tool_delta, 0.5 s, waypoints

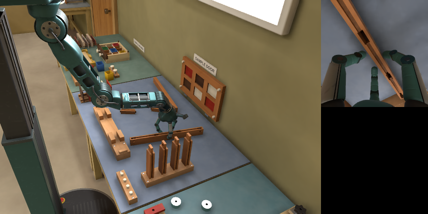R 73 906 1069, 2 100 -5, -70 -3 -71, 47, tips 0 -32 152, 28 16 153, -27 16 153. Base. Camera 939, 2 57 82, 100 -4 0

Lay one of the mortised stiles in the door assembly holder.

R500500500500500498487t500509500i498499500m509495500 B500500500
